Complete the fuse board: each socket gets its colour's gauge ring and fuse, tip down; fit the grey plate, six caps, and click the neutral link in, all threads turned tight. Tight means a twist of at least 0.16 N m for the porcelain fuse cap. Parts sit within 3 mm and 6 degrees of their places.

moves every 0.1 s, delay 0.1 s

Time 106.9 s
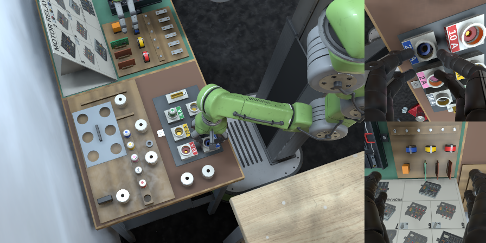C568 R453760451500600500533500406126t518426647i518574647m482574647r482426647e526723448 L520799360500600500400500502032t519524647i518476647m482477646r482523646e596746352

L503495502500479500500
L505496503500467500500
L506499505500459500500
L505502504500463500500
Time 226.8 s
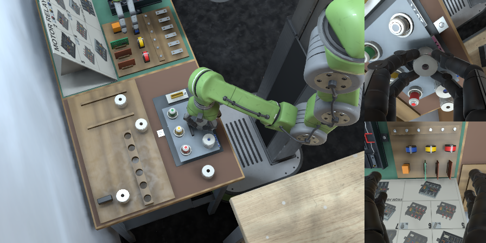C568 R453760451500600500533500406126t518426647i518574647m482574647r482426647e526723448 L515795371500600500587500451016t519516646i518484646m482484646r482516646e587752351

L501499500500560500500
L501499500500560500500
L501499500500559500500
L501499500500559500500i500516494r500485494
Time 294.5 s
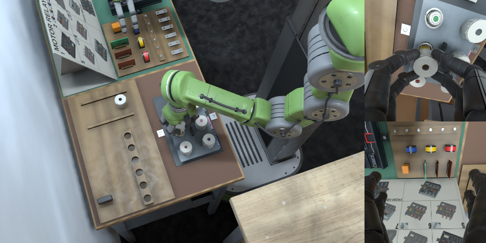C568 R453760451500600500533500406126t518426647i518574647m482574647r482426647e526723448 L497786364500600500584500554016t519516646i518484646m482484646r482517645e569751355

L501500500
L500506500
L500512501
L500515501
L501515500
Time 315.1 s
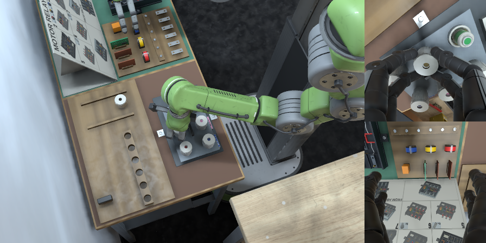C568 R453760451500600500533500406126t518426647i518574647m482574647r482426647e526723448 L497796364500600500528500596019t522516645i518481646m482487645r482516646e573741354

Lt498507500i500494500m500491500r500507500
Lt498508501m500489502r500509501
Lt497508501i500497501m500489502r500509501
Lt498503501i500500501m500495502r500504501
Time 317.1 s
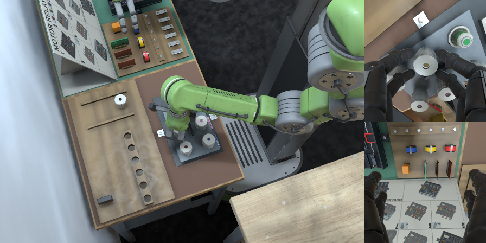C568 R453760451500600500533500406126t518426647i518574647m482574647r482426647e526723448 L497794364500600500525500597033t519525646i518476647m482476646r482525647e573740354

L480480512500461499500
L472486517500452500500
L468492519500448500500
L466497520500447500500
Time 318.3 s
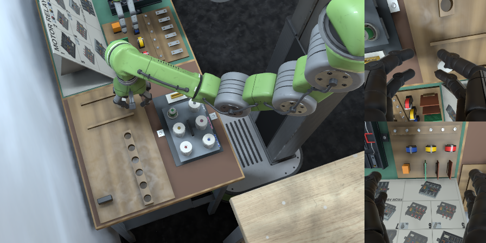C568 R453760451499600500533500406126t518426647i518574647m482574647r482426647e526723448 L458787387501600500406501467033t519525646i518476647m482476646r482525647e529735367

L475512514500455502500
L486516509500469502500
L496516503501483502500
L501510499501493501500
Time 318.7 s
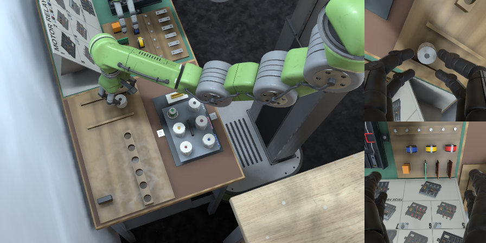C568 R453760451500600500533500406126t518426647i518574647m482574647r482426647e527723448 L449792393501600499437500422033t519525646i518476647m482476646r482525647e522731370

hold
hold
hold
L501505499500500501500
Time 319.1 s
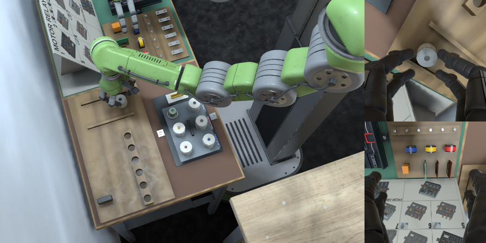C568 R453760451500600500533500406126t518426647i518574647m482574647r482426647e526723448 L449794393500600500440500420033t519525646i518476647m482476646r482525647e523732370

L501510498500499501500
L502512497
L501511498
L502509499
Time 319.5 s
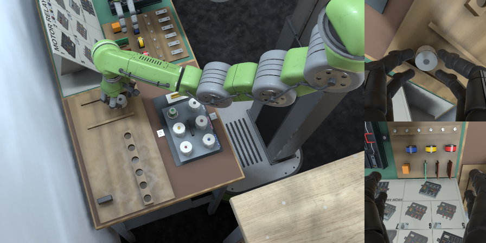C568 R453760451500600500533500406126t518426647i518574647m482574647r482426647e526723448 L449798392500600500441500419033t519525646i518476647m482476646r482525647e523733370

L501505499
hold
hold
hold
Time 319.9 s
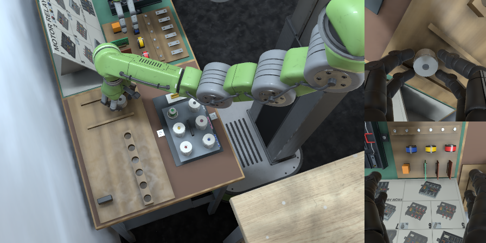C568 R453760451500600500533500406126t518426647i518574647m482574647r482426647e526723448 L449801392500600500441500419033t519525646i518476647m482476646r482525647e523733370

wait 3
L502499500
hold
hold
L501499499
Lt500498500i500503500m500503500r500497500
Lt500495500i500506500m500505500r500495500
Lr500495500
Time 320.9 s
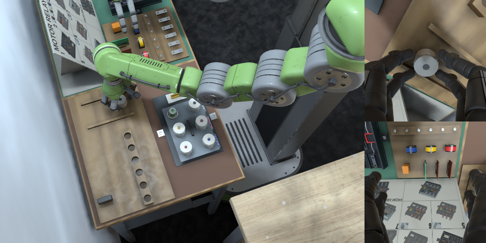C568 R453760451500600500533500406126t518426647i518574647m482574647r482426647e526723448 L449800392500600500441500419030t519524646i518477647m482477646r482524647e523733370

Lt500495500i500505500m500505500r500495500
Lt500499500i500502500m500501500r500499500
Lt500495498i500509497m500508497r500492497
Lt500490496i500516493m500515494r500485494
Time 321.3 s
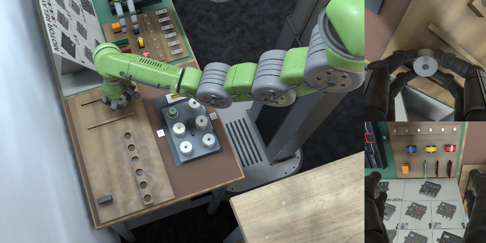C568 R453760451500600500533500406126t518426647i518574647m482574647r482426647e526723448 L449800392500600500441500419022t519520647i518482647m482481647r482520647e523733370

Lt500487495i500520491m500519492r500480492
Li500517493m500517494
Li500517493m500516494
hold
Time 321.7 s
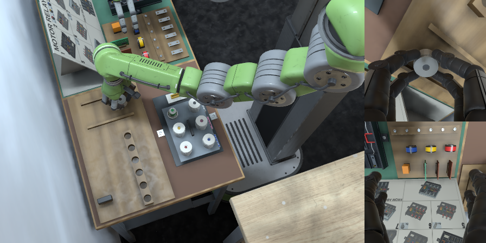C568 R453760451500600500533500406126t518426647i518574647m482574647r482426647e526723448 L449801392500600500441500419015t519516645i518485645m482484645r482518646e523733370

hold
L501491500
L501482500
L501468499
L504459498500496500500
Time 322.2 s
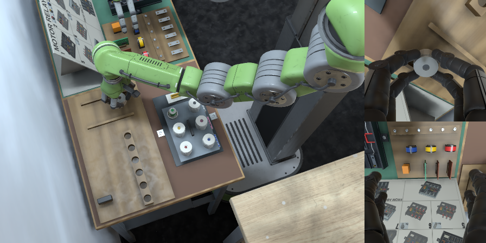C568 R453760451500600500533500406126t518426647i518574647m482574647r482426647e526723448 L449796392499600500441500419015t519516645i518485645m482484645r482518646e523732370

L509462497500482500500
L517474495500467499500
L525486494500457499500
L529493492500452499500
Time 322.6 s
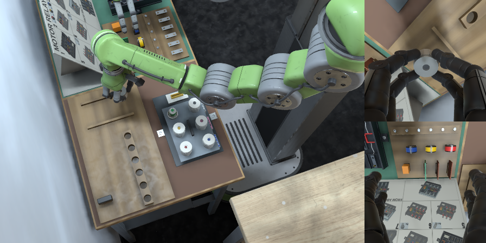C568 R453760451500600500533500406126t518426647i518574647m482574647r482426647e526723448 L453782391499600500470500404015t519516645i518485645m482484645r482518646e528735368

L531497491500449499500
L532498491500449499500
L532500491500450499500
L532500491500449499500
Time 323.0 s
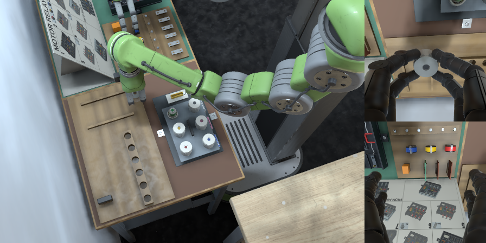C568 R453760451500600500533500406126t518426647i518574647m482574647r482426647e526723448 L466780387499600500542501409015t519516645i518485645m482484645r482518646e539741365

L532500491500449499500
L532501491500449499500
L532502491500449499500
L532504491500449499500
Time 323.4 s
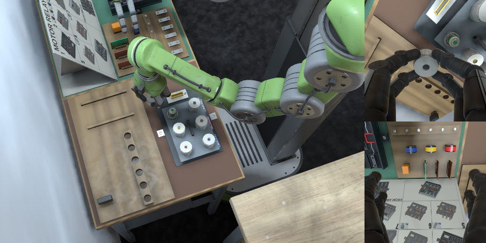C568 R453760451500600500533500406126t518426647i518574647m482574647r482426647e526723448 L479780383499600500592501462015t519516645i518485645m482484645r482518646e550746362

L529506492500452500500
L526508493500457500500
L518510495500469499500
L509511497500481499500
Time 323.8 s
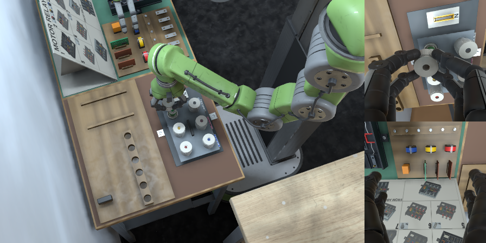C568 R453760451500600500533500406126t518426647i518574647m482574647r482426647e526723448 L491783380499600500596501528015t519516645i518485645m482484645r482518646e560750359

L503507499500491500500
L502503500500497500500
L501500500
hold
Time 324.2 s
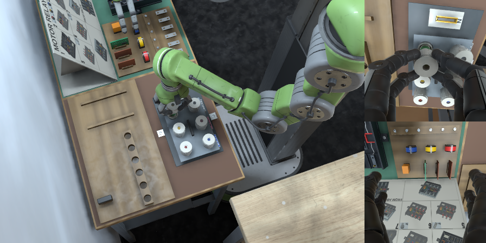C568 R453760451500600500533500406126t518426647i518574647m482574647r482426647e526723448 L492786380500600500592500539015t519516645i518485645m482484645r482518646e561751359

hold
L500505499
L500512499
L500516500
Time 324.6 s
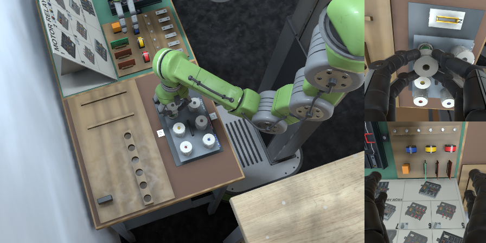C568 R453760451500600500533500406126t518426647i518574647m482574647r482426647e526723448 L492788380500600500592500539015t519516645i518485645m482484645r482518646e561751358

L500515500
L501511500
L502506500
L502502500
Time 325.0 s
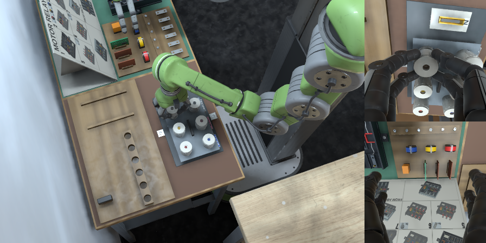C568 R453760451500600500533500406126t518426647i518574647m482574647r482426647e526723448 L491794380500600500592500539014t519516645i518485645m482484645r482518646e562752358

L501500500
hold
hold
L501500500500514500500
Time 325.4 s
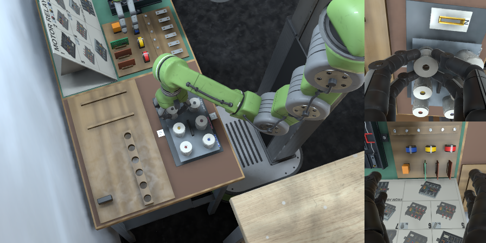C568 R453760451500600500533500406126t518426647i518574647m482574647r482426647e526723448 L491794380500600500592500539014t519516645i518485645m482484645r482517646e562752358

L501500500500529500500
L501500500500543500500
L501500500500552500500
L501500499500556500500
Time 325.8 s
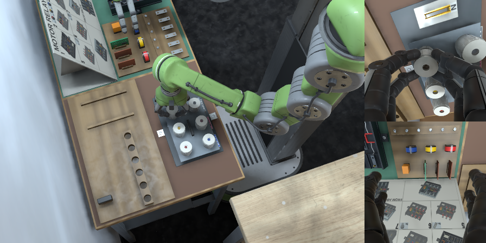C568 R453760451500600500533500406126t518426647i518574647m482574647r482426647e526723448 L491794380500600500598500482014t519516645i518485645m482484645r482518646e562752358

L501500499500557500500
L501500499500558500500
L501500499500558500500
L501500499500557500500
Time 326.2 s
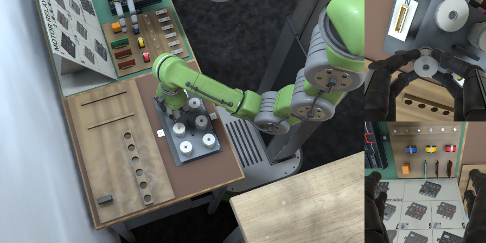C568 R453760451500600500533500406126t518426647i518574647m482574647r482426647e526723448 L491794380500600500551500414014t519516645i518485645m482484645r482517646e563751358

L501500499500557500500
L500500499500557500500
L500500499500557500500
L500500499500557500500
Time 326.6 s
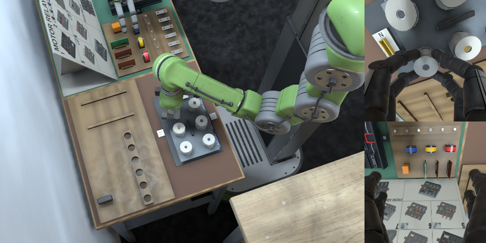C568 R453760451500600500533500406126t518426647i518574647m482574647r482426647e526723448 L492794380500600500470500405015t520516645i518485645m482484645r482517646e563750358

L500500499500557500500
L500500499500557501500
L500500499500557501500
L500500499500557500500
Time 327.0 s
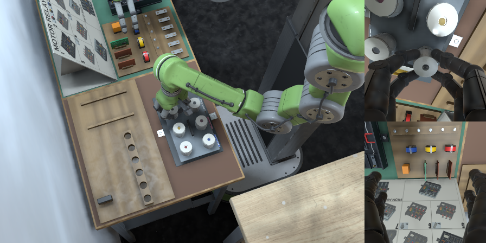C568 R453760451500600500533500406126t518426647i518574647m482574647r482426647e526723448 L492794380500600500409500460014t520515645i518485645m482484645r482517646e564749358

L500500499500557500500
L500500499500557500500
L500500500500557500500
L500500500500557501500
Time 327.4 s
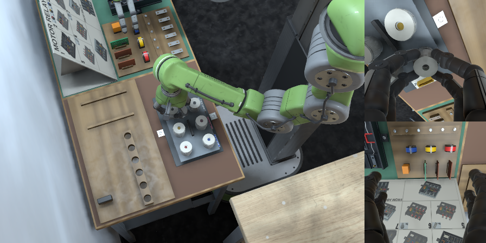C568 R453760451500600500533500406126t518426647i518574647m482574647r482426647e526723448 L492794380500600500409500541014t520515645i518485645m482484645r482517646e564747358

L500500500500558501500
L500500500500558500500
L500500500500557500500
L500500500500557500500
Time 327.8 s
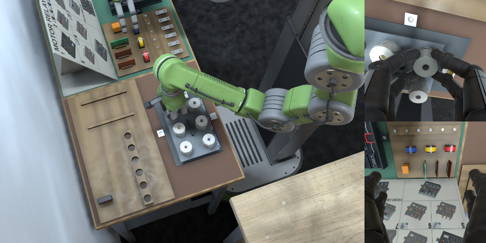C568 R453760451500600500533500406126t518426647i518574647m482574647r482426647e526723448 L492794380500600500471500596014t519515645i518485645m482484645r482517646e564745357

L500500500500556500500t499491496i500516493r500483493
L500500500500548500500t499495498i500511496m500510496r500488496
L501500500501537501500t499503500i500500499m500500499r500499499
L501500500501521501500t499508501i500492501m500493501r500506501
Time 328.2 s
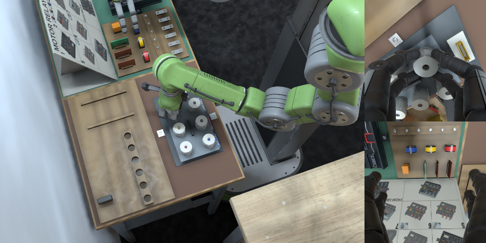C568 R453760451500600500533500406126t518426647i518574647m482574647r482426647e526723448 L491794380500600500540500592016t519517645i518484646m482484645r482518646e564743357

L501500500500507500500t499508501i500491501m500492501r500506501
L501500500t499507501i500491501m500492501r500506501
Lt500502501i500496501m500496501
L501500500m500499500r500501500
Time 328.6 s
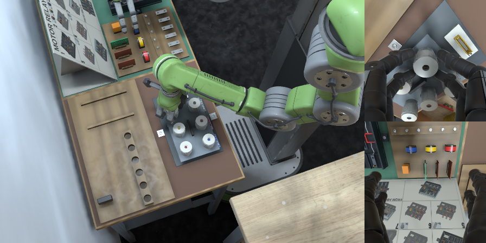C568 R453760451500600500533500406126t518426647i518574647m482574647r482426647e526723448 L491795380500600500546500589033t518524647i518475647m482475646r482525647e564742357

Li500501500m500501500
L501500500m500501500
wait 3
L501499500500486500500
L501499500500470500500
L501499500500457500500
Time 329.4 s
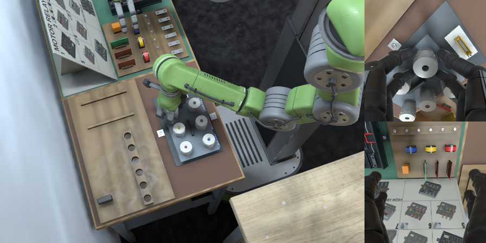C568 R453760451500600500533500406126t518426647i518574647m482574647r482426647e526723448 L491795380500600500533500595032t519524647i518476647m482476646r482524647e564743357

L502499500500448500500
L501498499500444500500
L501498500500443500500
L502499500500443500500
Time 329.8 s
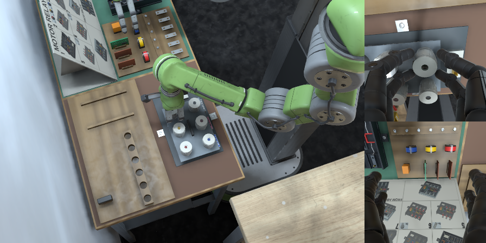C568 R453760451500600500533500406126t518426647i518574647m482574647r482426647e526723448 L491794380500600500458500591032t519524647i518476647m482476646r482524647e564745357

L502499500500443500500
L502499500500443500500
L501499500500443500500
L501500500500443500500
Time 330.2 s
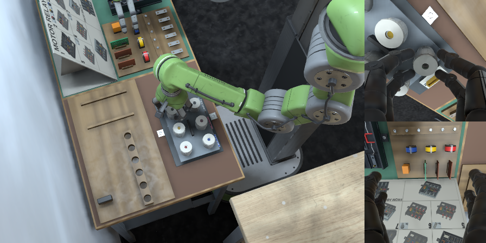C568 R453760451500600500533500406126t518426647i518574647m482574647r482426647e526723448 L492794380500600500404500529032t519524647i518476647m482476646r482524647e564747357

L501500499500443500500
L500499499500443500500
L501499500500443500500
L501500500500443500500
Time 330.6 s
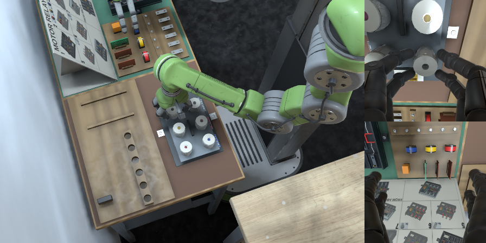C568 R453760451500600500533500406126t518426647i518574647m482574647r482426647e526723448 L492794380500600500415500447032t519524647i518476647m482476646r482524647e564749358

L501500500500443500500
L501499500500443500500
L501499500500443500500
L501500499500443500500
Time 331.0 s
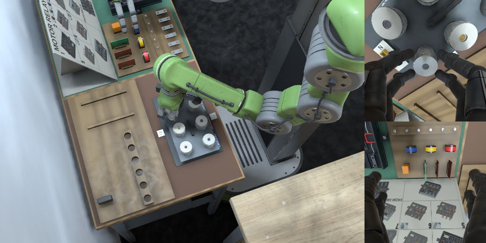C568 R453760451500600500533500406126t518426647i518574647m482574647r482426647e526723448 L492794380500600500483500401032t519524647i518476647m482476646r482524647e563750358

L501500499501443500500
L501499500501443500500
L501499500500443500500
L501500500500443500500
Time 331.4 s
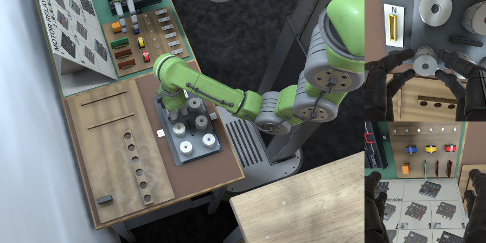C568 R453760451500600500533500406126t518426647i518574647m482574647r482426647e526723448 L492794380500600500563500422032t519524647i518476647m482476646r482524647e563751358

L501500500500443500500t500497500i500503500m500502500r500497500
L501500499500443500500t500495500i500505500m500505500r500495500
L501499500500444500500t500495500i500505500r500495500
L501499500500452500500t500495500i500505500m500505500r500495500
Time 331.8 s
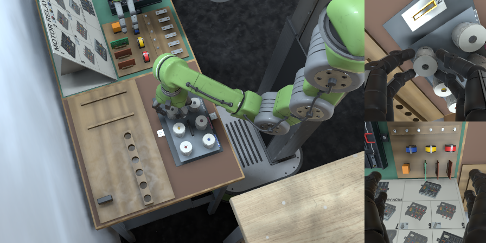C568 R453760451500600500533500406126t518426647i518574647m482574647r482426647e526723448 L491794380500600500600500496025t519521647i518479647m482479646r482521647e563752358

L501499500500464501500t500498499i500502499m500502499r500498499
L501499499500479501500t500494498i500508497m500509497r500491497
Lt500490496i500515494m500515494r500485494
Lt500489496m500515495r500485495
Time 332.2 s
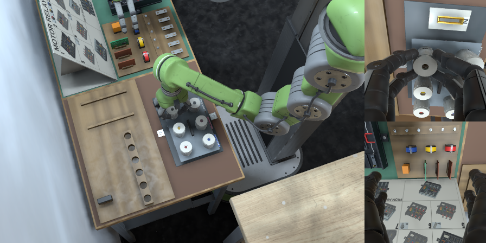C568 R453760451500600500533500406126t518426647i518574647m482574647r482426647e526723448 L492794380500600500592500539018t519517646i518483646m482482646r482517646e563752358

L501499500t500492497i500511496m500510496r500490496
L501499500500503500500
L501499500500514500500
L501499500500528500500
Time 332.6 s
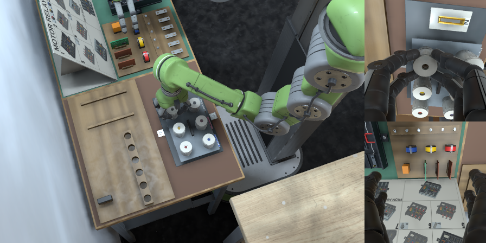C568 R453760451500600500533500406126t518426647i518574647m482574647r482426647e526723448 L491794380500600500593500536016t519516646i518484645m482484645r482517646e563752358

L501499500500542500500
L501499500500552500500i500511496m500510497r500488496
L501499500500557500500t499491497i500513495m500512496r500486495
L501499500500557500500t499490496i500515494m500514495r500484494
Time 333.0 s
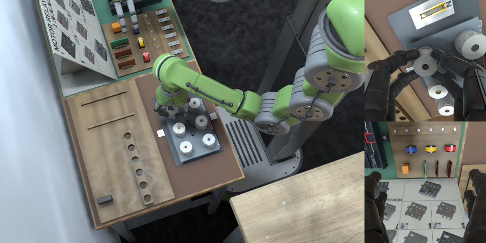C568 R453760451500600500533500406126t518426647i518574647m482574647r482426647e526723448 L491794380500600500596500471016t519516646i518484645m482484645r482517646e563751358

L501499500500557500500t499489495i500516493m500515494r500484493
L501500500500558500500
L501499500500557500500
L501499500500557500500
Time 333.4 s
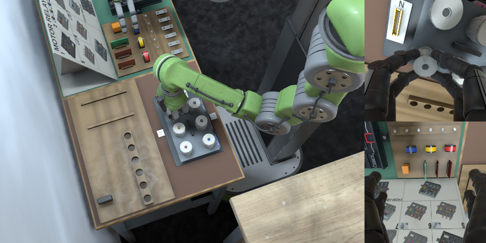C568 R453760451500600500533500406126t518426647i518574647m482574647r482426647e526723448 L492794380500600500542500409015t519516646i518485645m482484645r482516645e563750358

L501499500500557500500
L501499500500557500500
L501499500500557500500
L501499500500557500500e499500500
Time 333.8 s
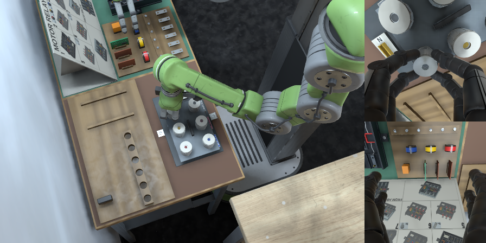C568 R453760451500600500533500406126t518426647i518574647m482574647r482426647e526723448 L492795380500600500460500408015t519516645i518485645m482484645r482516645e563749358

L501499500500558500500
L501499500500557500500
L501499500500557501500
L501499500500557501500
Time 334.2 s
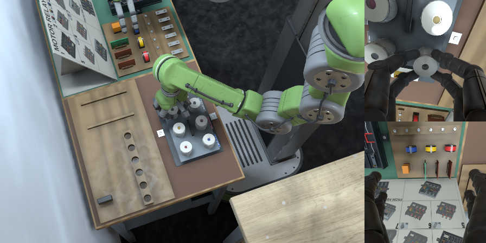C568 R453760451500600500533500406126t518426647i518574647m482574647r482426647e526723448 L492795380500600500405500469015t519516645i518484645m482484645r482516645e564748358

L501499500500558500500
L501499500500557500500
L501499500500557501500
L501499500500557501500
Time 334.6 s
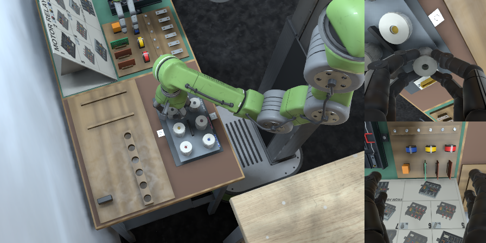C568 R453760451500600500533500406126t518426647i518574647m482574647r482426647e526723448 L492795380500600500414500551015t519515645i518484645m482484645r482516645e564747357

L501499500500557500500
L501499500500557500500
L501499500500557500500
L501499500500556501500t500492497i500512496m500511496r500488496
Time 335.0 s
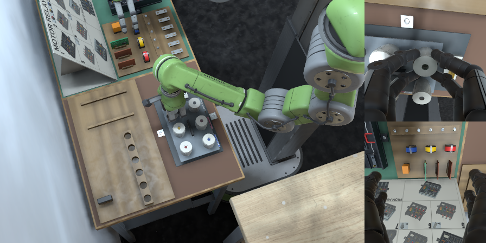C568 R453760451500600500533500406126t518426647i518574647m482574647r482426647e526723448 L491795380500600500481500598015t519515645i518484645m482484645r482516645e564744357

L501499500500548501500t500497499i500504499m500504499r500496499
Re500499500 L501499500500537500500t500501500i500499500m500499500r500501500e500500500
L501499500500521500500t500501500m500499500r500501500
Lt500502500i500499500m500498500r500502500
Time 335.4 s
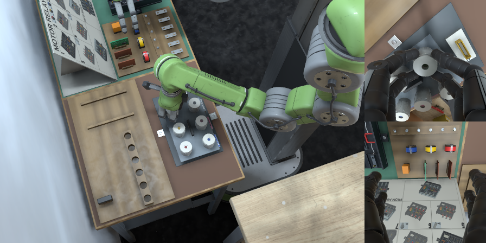C568 R453760451500600500533500406126t518426647i518574647m482574647r482426647e526723448 L492795380500600500543500590018t519517646i518483646m482483646r482518646e565744357

Lt500502500i500498500m500498500r500502500
Lt500504500i500497500m500497500r500503500
Lm500497500
hold
L501500500500490500500i500499500
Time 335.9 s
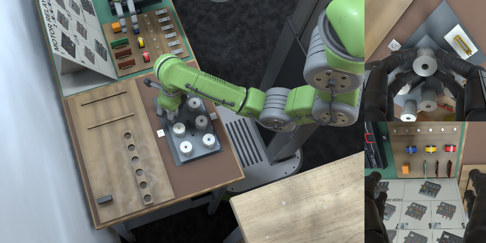C568 R453760451500600500533500406126t518426647i518574647m482574647r482426647e526722448 L492795380500600500546500589026t519521646i518479646m482479646r482521646e565744357

L501500500500476500500t499501500i500498500m500498500r500502500
L501500499500461500500t499502501
L501500499500450500500i500498501m500498501
L501499500500444500500r500501501
